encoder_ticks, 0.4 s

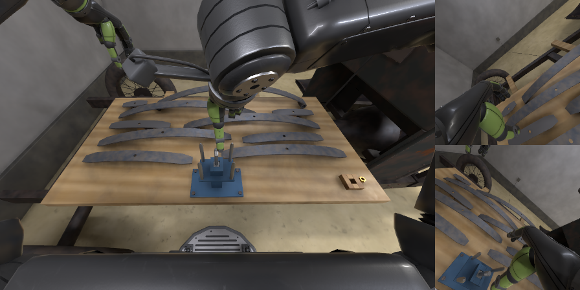R joints 127 20 -87 125 92 -91 104, 337 -5 227, -1 0 -100, 100 2 -1, 96, tips 15 -11 123, 23 104 125, 6 101 126, -10 40 66, -21 39 60. L joints 116 48 -90 83 84 -82 36, 574 279 281, 0 0 -100, -100 -1 0, 63, tips 15 -8 124, 24 -86 125, 6 -86 125, -10 -40 66, -21 -39 60. Torso joints 305. Base. Head 0 52. Camera 97 1 467, 61 0 -79, 0 -100 0
3494,2279,1053,3468,3092,1007,3229,96,15,-11,123,23,104,125,6,101,126,-10,40,66,-21,39,60,3374,2596,1027,2991,2999,1115,2454,63,15,-8,124,24,-86,125,6,-86,125,-10,-40,66,-21,-39,60,305,0,0,2048,2046,2640

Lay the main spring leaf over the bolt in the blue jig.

3499,2282,1059,3453,3099,1003,3212,81,15,4,125,24,93,126,6,94,125,-10,40,66,-21,39,59,3374,2596,1027,2991,2999,1115,2455,63,15,-8,124,23,-86,125,6,-86,125,-10,-40,65,-21,-39,60,305,0,0,2048,2045,2640
